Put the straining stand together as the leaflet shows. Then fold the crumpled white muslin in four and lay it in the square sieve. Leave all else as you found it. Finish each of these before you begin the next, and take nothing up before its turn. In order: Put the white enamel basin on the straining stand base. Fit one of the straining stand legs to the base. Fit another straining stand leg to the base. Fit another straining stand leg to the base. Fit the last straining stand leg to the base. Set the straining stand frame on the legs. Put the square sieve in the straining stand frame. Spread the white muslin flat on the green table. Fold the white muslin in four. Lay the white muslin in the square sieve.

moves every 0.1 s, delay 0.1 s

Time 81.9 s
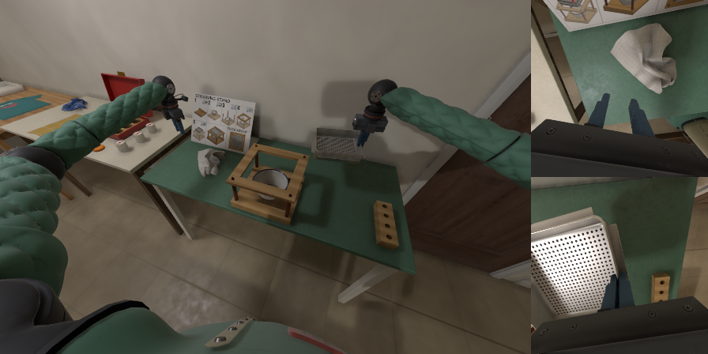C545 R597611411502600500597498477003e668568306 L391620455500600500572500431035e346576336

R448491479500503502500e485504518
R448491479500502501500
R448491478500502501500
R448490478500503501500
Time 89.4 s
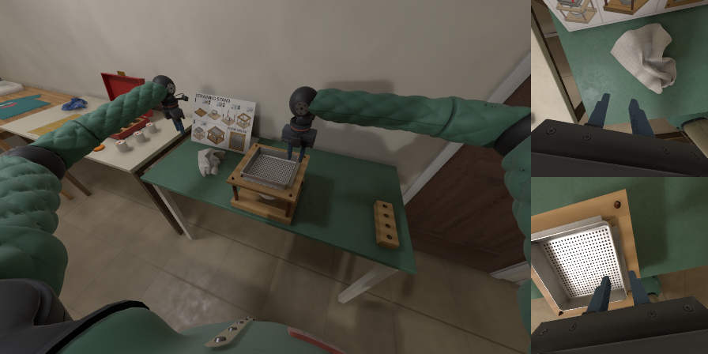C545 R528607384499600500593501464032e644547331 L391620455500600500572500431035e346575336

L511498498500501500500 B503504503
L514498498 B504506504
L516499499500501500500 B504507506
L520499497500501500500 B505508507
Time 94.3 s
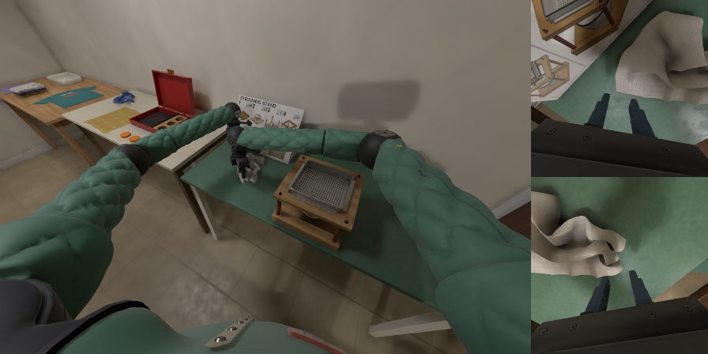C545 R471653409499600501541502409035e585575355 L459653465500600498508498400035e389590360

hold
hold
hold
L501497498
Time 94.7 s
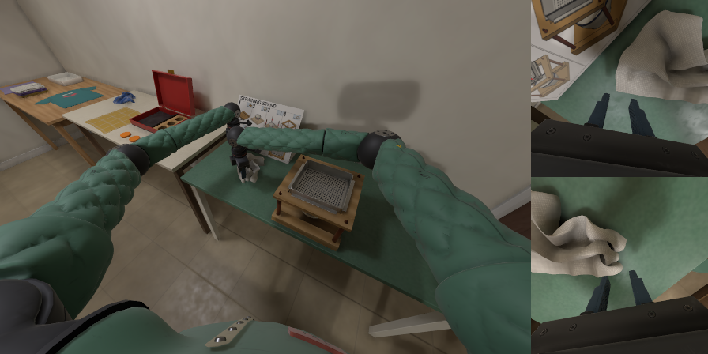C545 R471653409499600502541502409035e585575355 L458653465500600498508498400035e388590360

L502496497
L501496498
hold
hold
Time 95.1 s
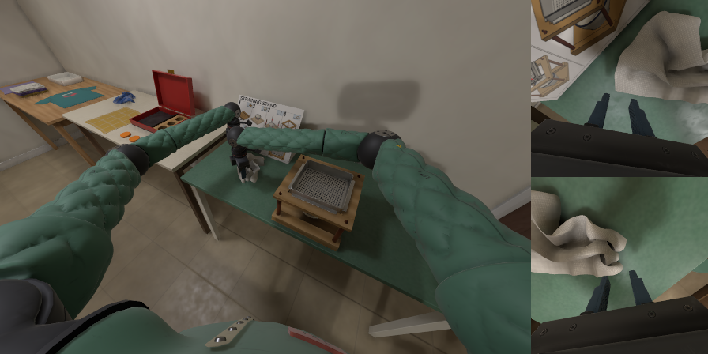C545 R471653409499600502541502409035e585575355 L459653465500600498508498400035e388590360

hold
R500505499 L501504499
R500512499 L501512499
R501521499 L501522499
R501526499e490517498 L501527499
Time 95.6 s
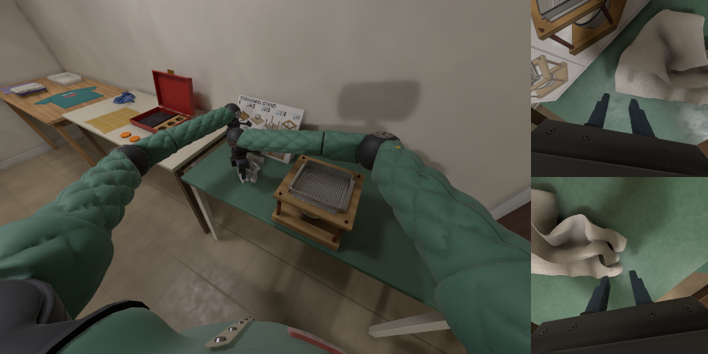C545 R471657409499600502541502409035e584579355 L458657465500600498508498400035e389593360

R501524499 L501525499500499500500
R500518499 L500518499
R500511499 L500510499
R500507499501501500490 L500507498501500500489
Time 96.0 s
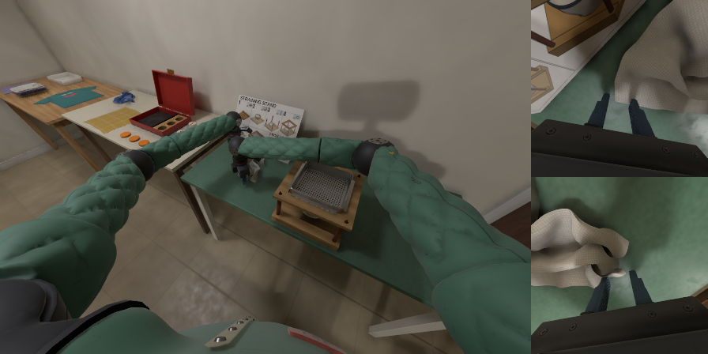C545 R471666409499600502541502409035e583583354 L458666465500600497509497400035e391596359

R500504501 L501504496
R499502503500500500479 L501501494500500501479
R499502505 L501501493
R499502505500500500493 L501501493500500500493
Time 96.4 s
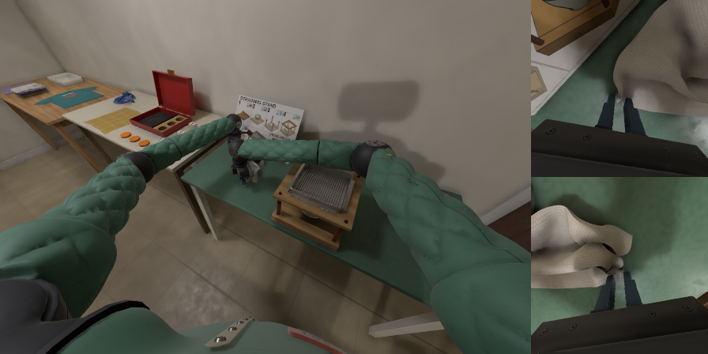C545 R470668410499600503540503408013e582583354 L459668465500600498509498400013e391597359

R498502506500500500493 L501501492500500500493
R498502506 L501501491500500500495
R499502504
hold
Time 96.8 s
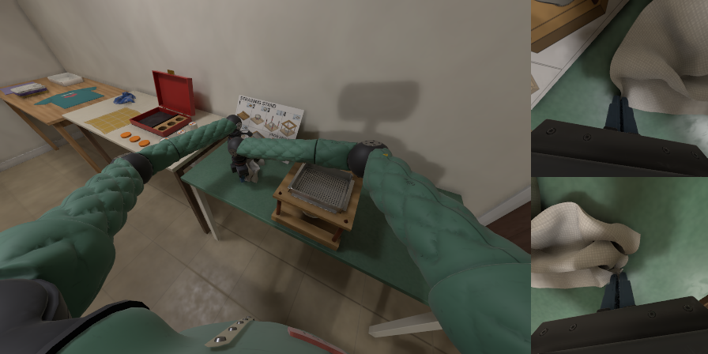C545 R469668414499600503540503408004e579583355 L459668462500600498509498400002e388598358

L501501498
hold
R501500499 L501500498
R501494499 L501493498
R501484499e497493502 L500484498
R501468497500499501495 L500467496500499500500e500487505
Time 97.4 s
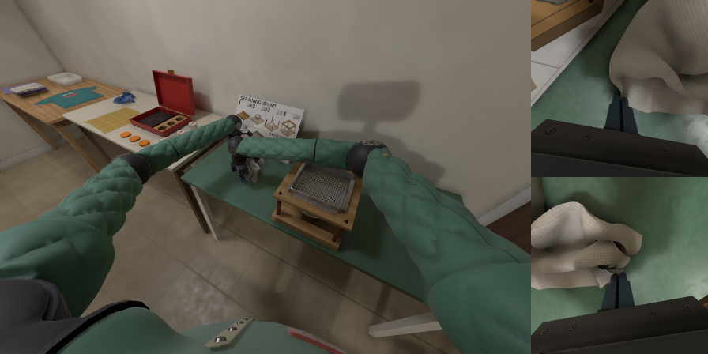C545 R470666413499600502540502408002e579583354 L459666461500600498509498400002e388597357

R502454495500498501500 L498453492500497500500
R505449491500495500500 L496447486500493500500
R507450489500493499500e506478503 L494450480500489500500
R508455486499490499500e508478502 L490455475500485500500
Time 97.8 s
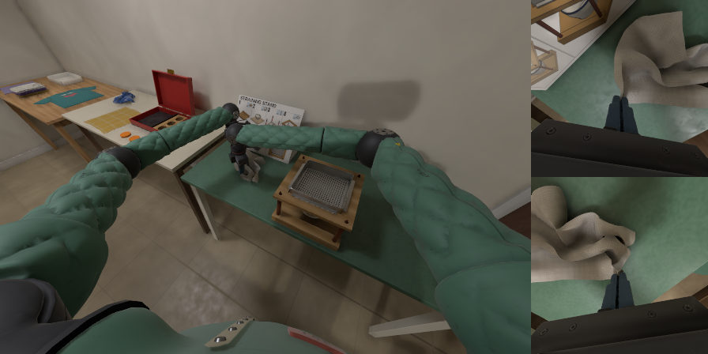C545 R471646411499600503546503411002e585571356 L457646456500600498518498402002e379589356

R509461484499489500500 L488460471500483500500
R511466483499488500500 L487465469500482500500
R511466483499487500500 L487466467500481500500
R511468482499488499500 L488468467499481500500
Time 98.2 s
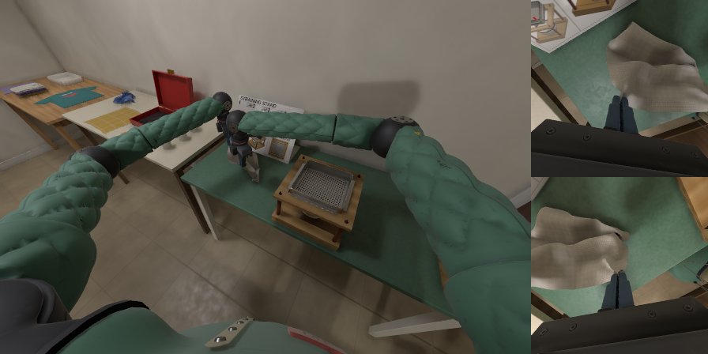C545 R475632404499600502560502420002e593564355 L452631444501600500542499409002e367586349

R511468482499488499500e510485499 L487468467499480501500e481491489
R510468482499488500500e509484499 L488468468500481501500e482491489
R511466483499487500500 L487467467500481500500
R511469482499487499500 L488468467500481500500
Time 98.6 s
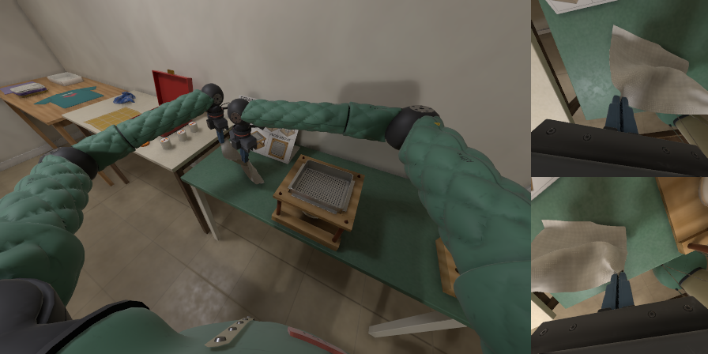C545 R479620398499600501572501431002e598557355 L447620432500600500562500422002e359583345

R511469483500488499500 L487468468499481500500
R511469483500488500500 L488469469500482500500
R509471484499489500500 L489472471500483500500
R508478488499492499500 L491478478500487500500
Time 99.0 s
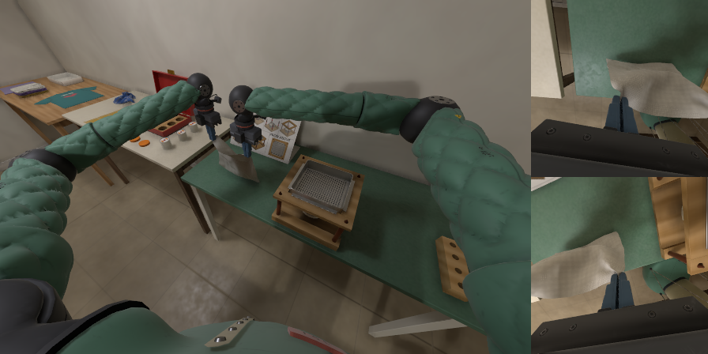C545 R483608392499600501583501445002e603551353 L441608420500600501581500441002e350579338

R505485492500495499500 L494484485499491500500
R503492495500497500500 L498492492
hold
hold
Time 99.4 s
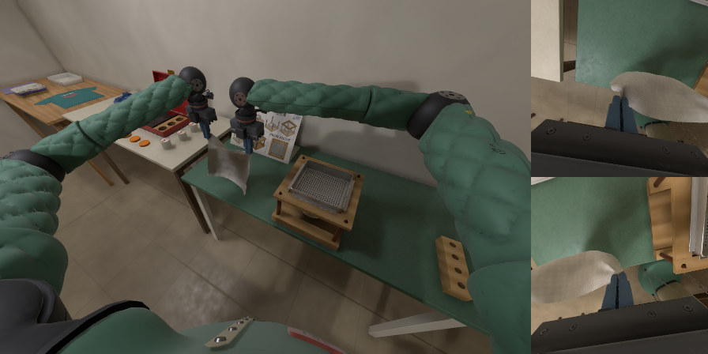C545 R485603389500600500587500450002e606548353 L439603415500600500587500450002e346577335

L501498499
hold
hold
hold
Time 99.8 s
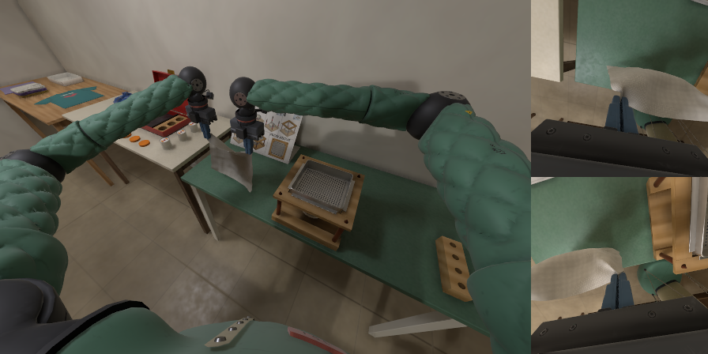C545 R485603389500600500587500450002e606548353 L439602415500600500587500450002e346577335

hold
hold
hold
hold
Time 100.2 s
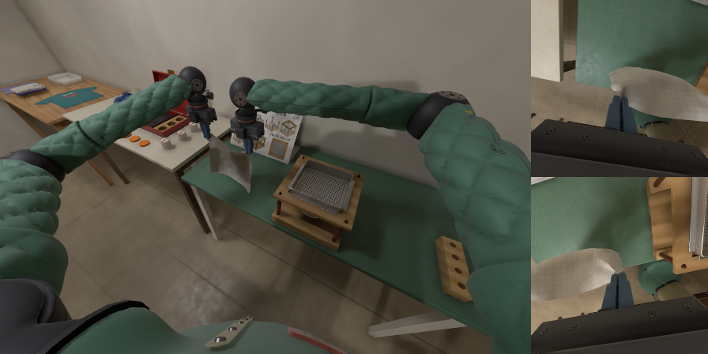C545 R485603389500600500587500450002e606548352 L439603415500600500587500450002e346577335

hold
hold
hold
hold
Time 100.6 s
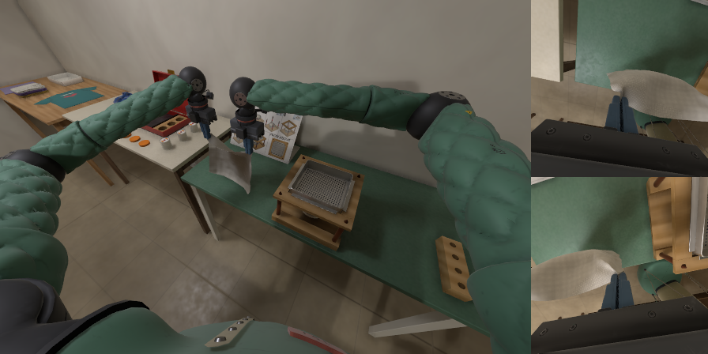C545 R485603389500600500587500450002e606548353 L439603415500600500587500450002e346577335

hold
hold
hold
hold
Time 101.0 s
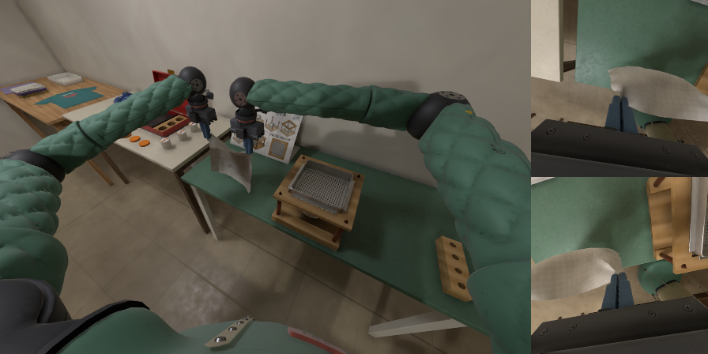C545 R485603389500600500587500450002e606548352 L439603415500600500587500450002e346577335

hold
hold
hold
hold
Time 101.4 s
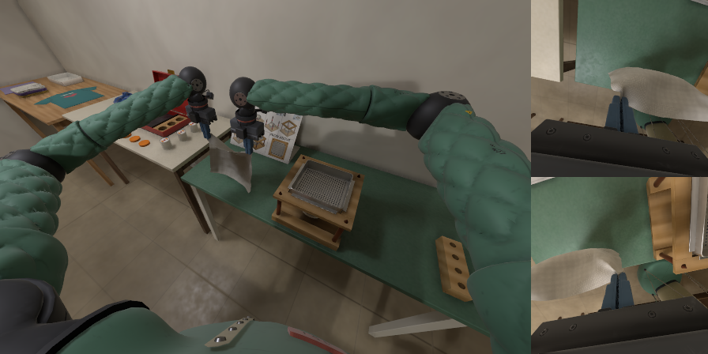C545 R485603389500600500587500450002e606548353 L439603415500600500587500450002e346577335

hold
hold
hold
hold
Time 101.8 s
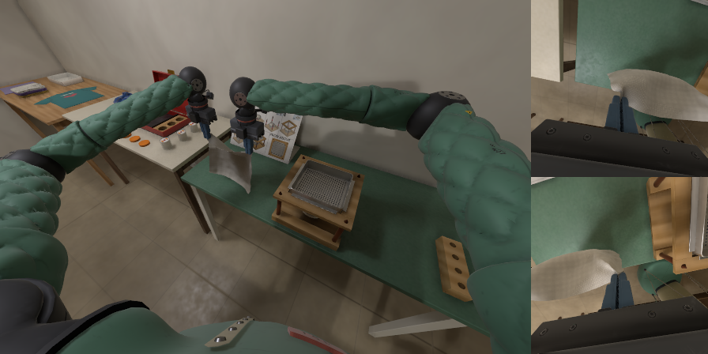C545 R485603389500600500587500450002e606548353 L439603415500600500587500450002e346577335

hold
hold
hold
hold
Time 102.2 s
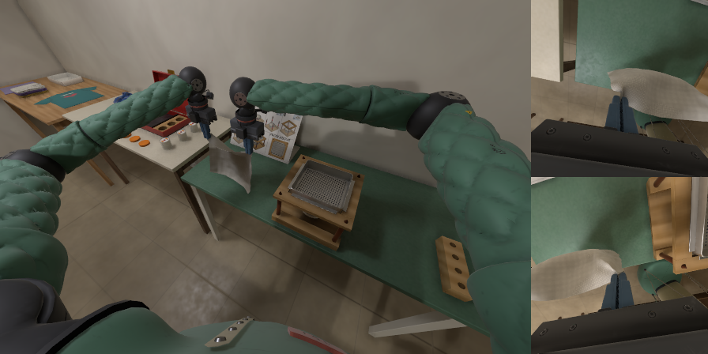C545 R485603389500600500587500450002e606548353 L439603415500600500587500450002e346577335

hold
hold
hold
hold
hold
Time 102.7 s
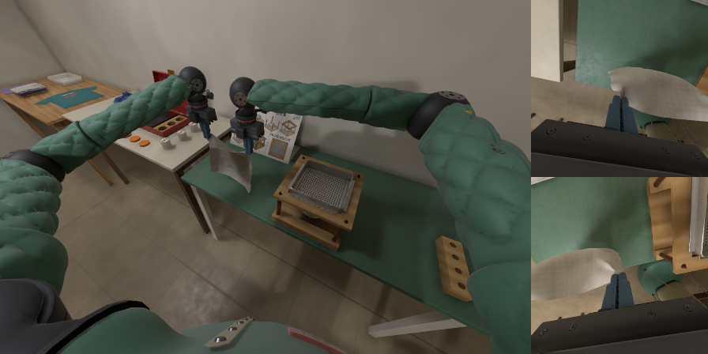C545 R485603389500600500587500450002e606548352 L439603415500600500587500450002e346577335

hold
hold
hold
hold
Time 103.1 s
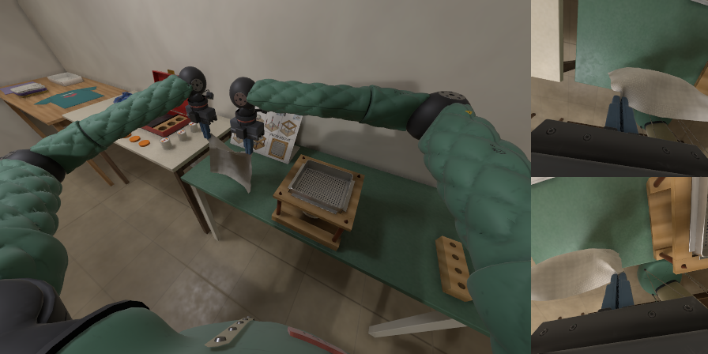C545 R485603389500600500587500450002e606548352 L439603415500600500587500450002e346577335

hold
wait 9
R503505502 L503505502
R505514506e498509501 L505513506
R509526514e499515500 L509525513e513511510
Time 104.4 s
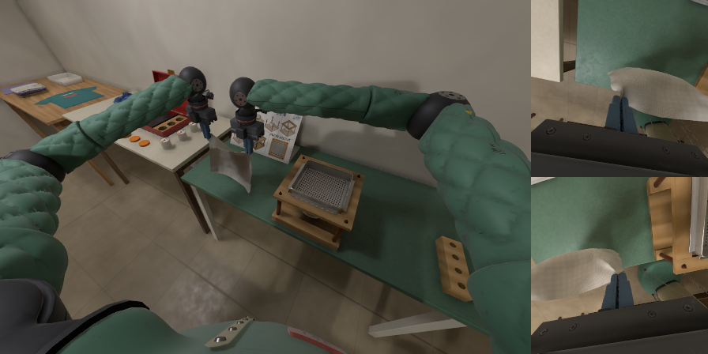C545 R485604389500600500587500450002e606548353 L439603415500600500587500450002e346577335

R512534520e499521500 L513534520e518514513
R516539525e501524499 L516538526
R519539529 L519539529501499500500
R521536532 L520535532
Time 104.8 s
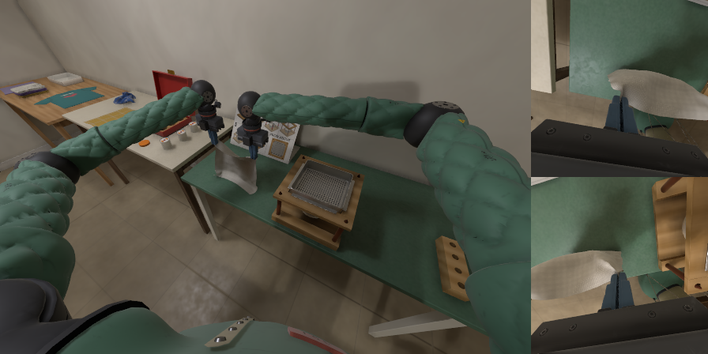C545 R489617398500600500587500450002e607555352 L444617423500600499587500450002e352582339

R521533534 L521533534
R522531536 L522531536
R523530537e492519501 L523531537
R522529536e490515502 L522529537
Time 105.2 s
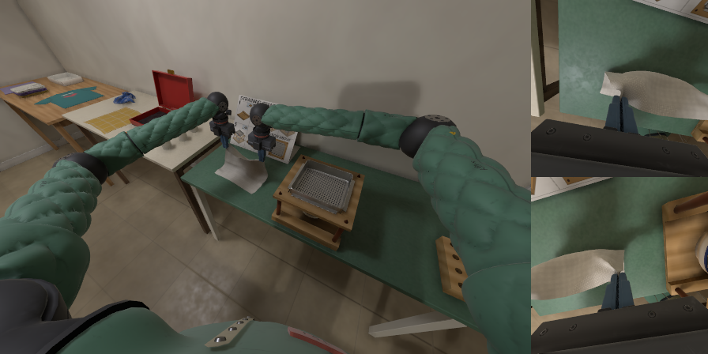C545 R499634414500600500587500450002e608564351 L453633439500600499587500451002e368590349

R520526533 L520525534
R515519525 L515518525
R511512516 L511511516
R505505507 L506504507
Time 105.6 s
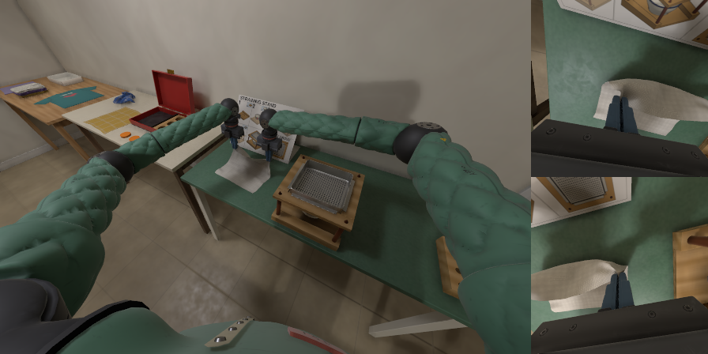C545 R505644426500600500587500450002e606568350 L460644452500600499587500451002e379593354

hold
hold
hold
hold
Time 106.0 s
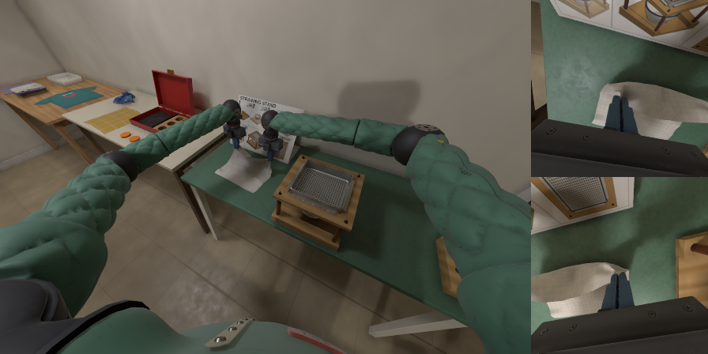C545 R506645427500600500587500450002e606568351 L461645453500600500587500451002e380593355

hold
R501498500
hold
hold
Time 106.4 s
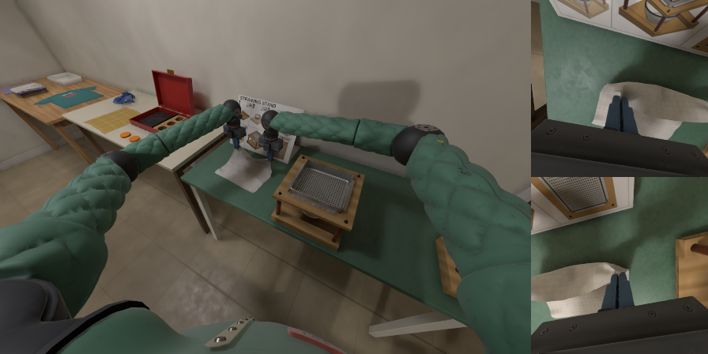C545 R506645428500600500587500450002e606568351 L461645453500600500587500451002e380593355

hold
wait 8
R494502494500501500500 L495502497500502500500
R487506488500503500500 L488506495500503500500e498501498
R477510478500504500500 L477510488500505500500
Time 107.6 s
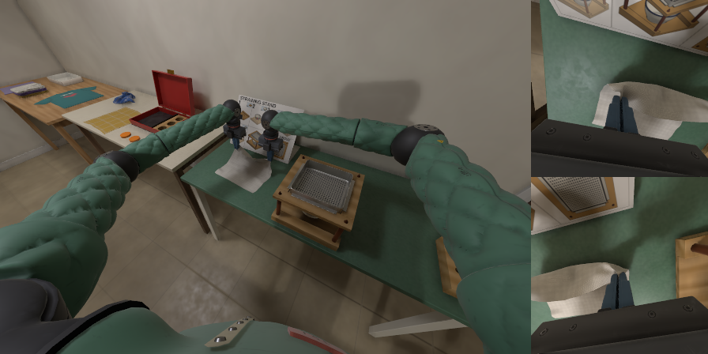C545 R504646426500600500586500449002e604570351 L459646453500600500586500449002e378593354

R471511469500505500500 L471510481500505500500
R467511460500504500500e484513503 L468510469500504500500
R470508457e486509503 L470507461
R474508459e487511502 L473507460
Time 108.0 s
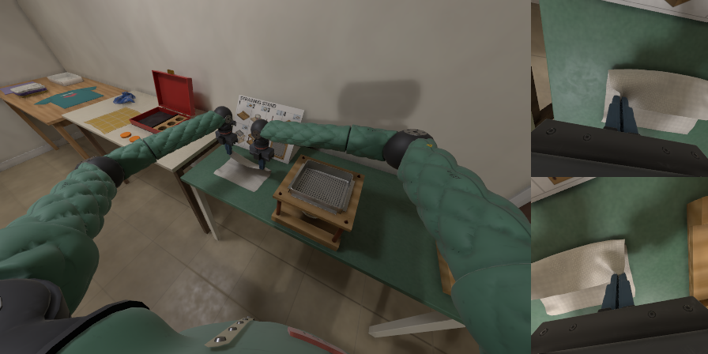C545 R493651413500600500583500444002e601572351 L448651443500600500583500444002e364594344

R477511463e487514501 L477511463
R482516471e486516501 L482516472
R486521478e487518500 L486521478
R490523483e488520499 L490522484
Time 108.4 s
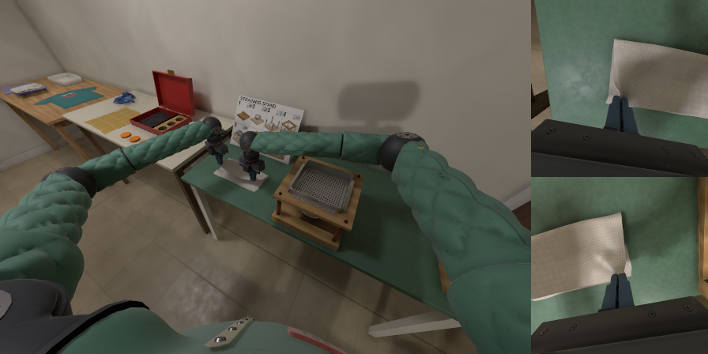C545 R484656401500600500583500444002e599576352 L439656431500600500583500444002e355595336

R493522487e489518499 L492522486
R495518491e490514499 L496518491
R498513494500500500512 L498513495500500500512
R503506496 L497505500
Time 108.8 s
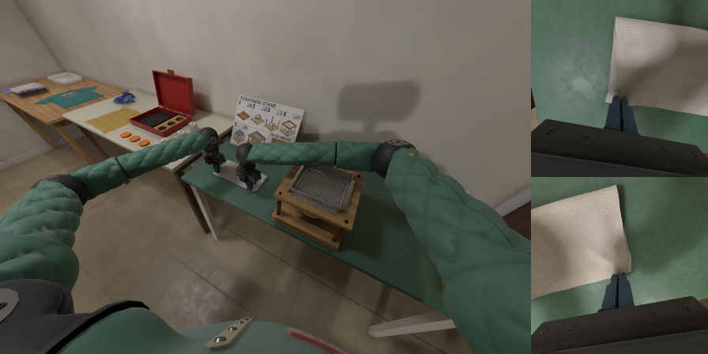C545 R481665396500600500583500444002e596581352 L436665426500600500583500444002e352598331

R507502495500500500524 L495501502500500500524
R508498495 L495498503
R506498495500500500510 L495498503500500500513
R506498495 L495498503
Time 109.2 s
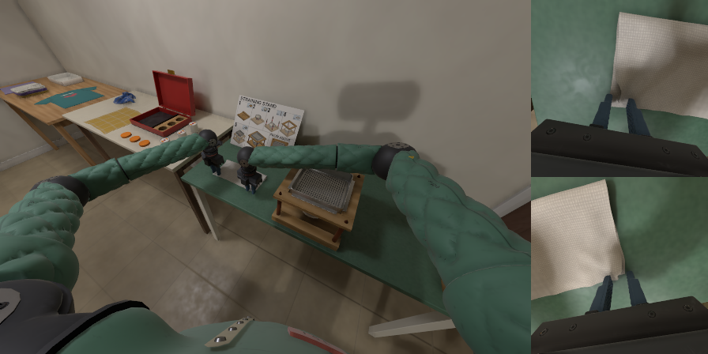C545 R482668394500600500583500444026e598583351 L434667427500600500583500444026e351598331

R505497496 L495496503
R504490497 L497489501
R502479498 L502479499501500500503
R503462498e501483504 L514469494
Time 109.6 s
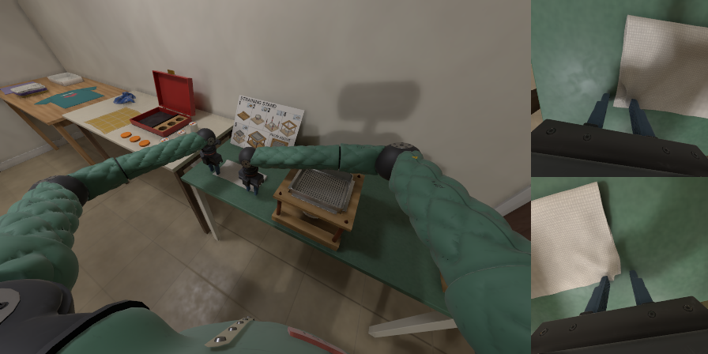C545 R484665393500600500583500444036e601581350 L432665428500600500583500444039e350597331

R504449498e505475504 L528467489500500501500
R510440497e511472502 L545477483500500501500
R518439495500499501523e518471499 L557491479500500501500e527509521
R529442493e527471495 L564499477e532513522
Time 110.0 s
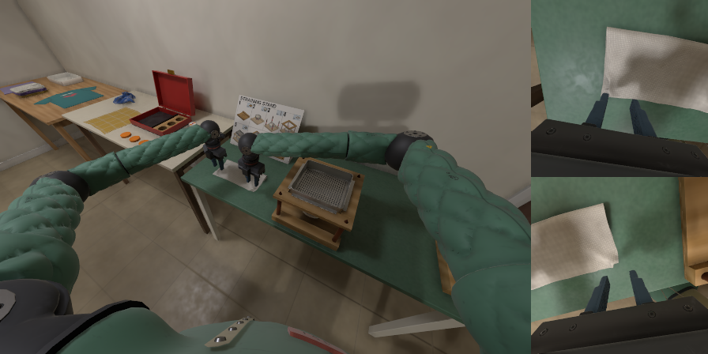C545 R486648392500600500583500444036e604572351 L442655425500600500583501444039e353596334

R537447490500498500500 L564499478501500501500
R545455488 L563500477
R550462486499498500500 L562500477501500501500
R556469485499498500500e547484476 L560499477
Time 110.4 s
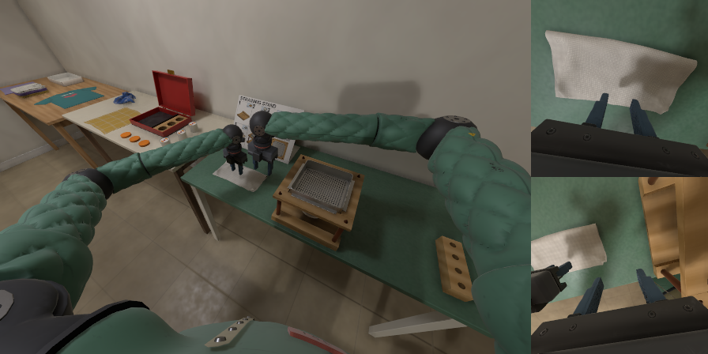C545 R500626389500600501584501446059e619560347 L467655416498600502583502444039e365601342

R558474484500497500500 L555499480500500501500
R558477485500497499500 L543499484e532509515
R551480486 L527499489e522504511
R539484489499499499500 L513499494e513503506
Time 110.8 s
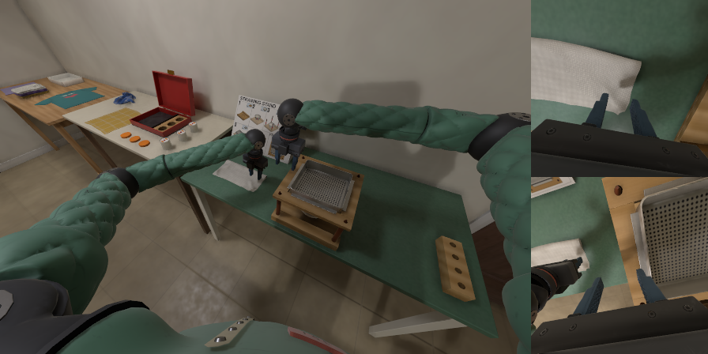C545 R525614383500600501586501450059e643552332 L490655407497600502583504444039e379606350

R525490493
R512494497500499500500
hold
R500499499
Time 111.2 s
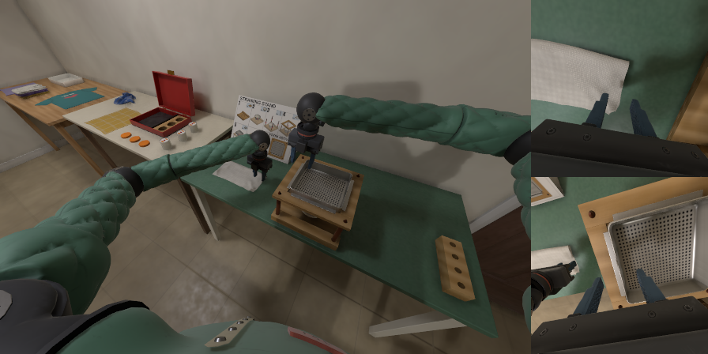C545 R535610381500600501587501451059e649551327 L492655407497600502583503444039e380606350

hold
L500499499
L500503500501499500500
L499509501501498500500
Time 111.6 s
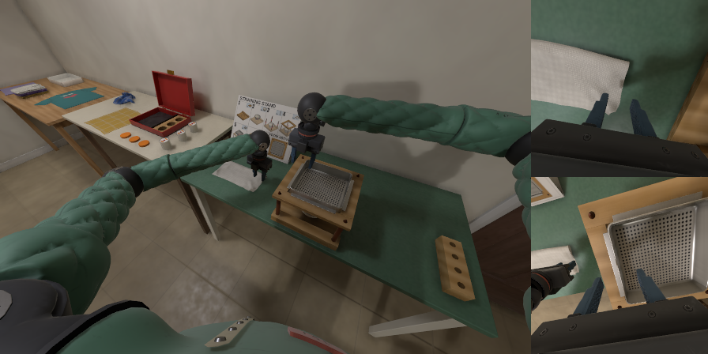C545 R535610381500600500587500451059e649551327 L492656407497600502583503444039e380606350

L499517503500497500500
L499522503500496500500
L500520503500496500500
L500514502
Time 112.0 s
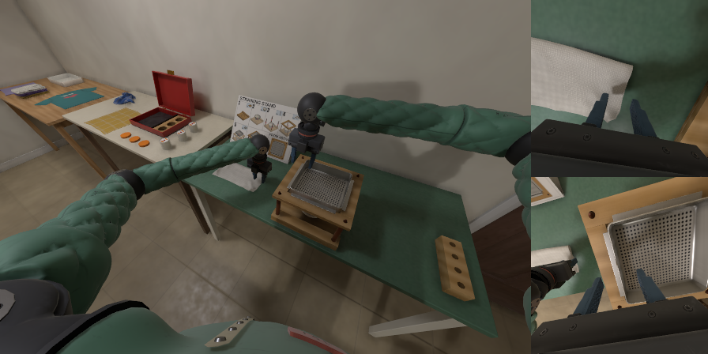C545 R535610381500600500587500451059e649551327 L492662408497600502585503447039e381609349

R500498498 L500510500
L499507499501499500492
L498503500
L497500501500500500483
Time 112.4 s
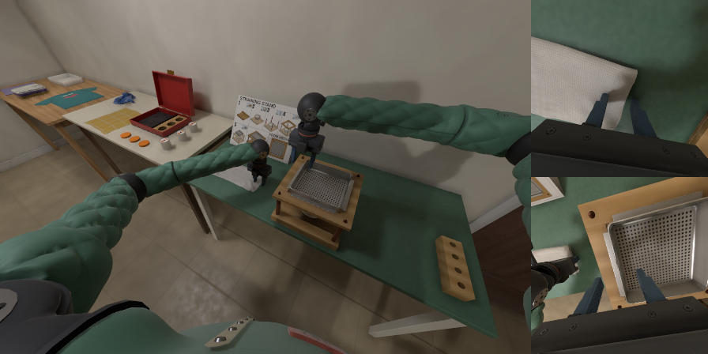C545 R534610380500600500587500451059e649550327 L492668409497600502586504450039e382611348

L495500502
L495500502500500500490
L495500502500500500490
L495500502500500500494
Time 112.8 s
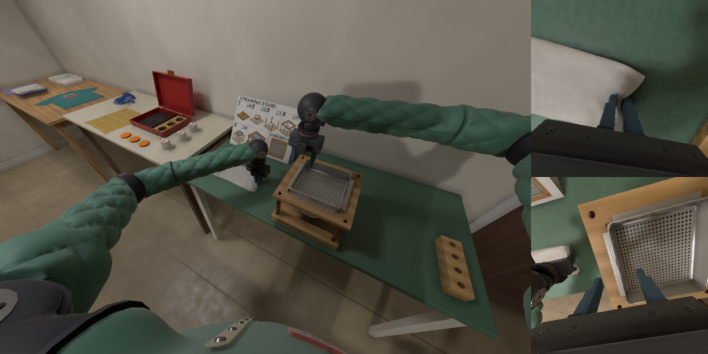C545 R535610381500600500587500451059e649551327 L490668410497600502586504450012e381611348

L494500502500500500494
L494501502
L496501501
hold
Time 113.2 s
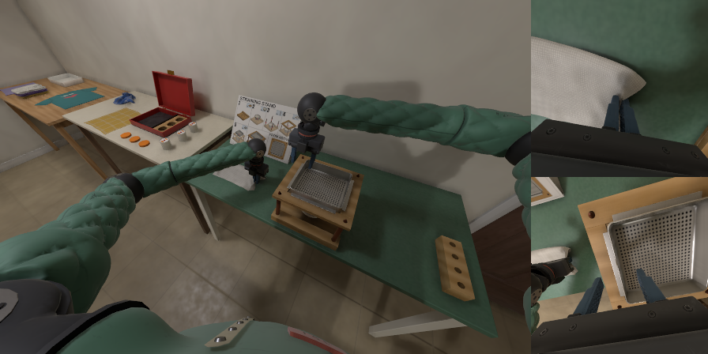C545 R535610381500600500587500451059e649551327 L488668411497600502586503450005e380611348

L499501499500500500490
hold
hold
L497494500
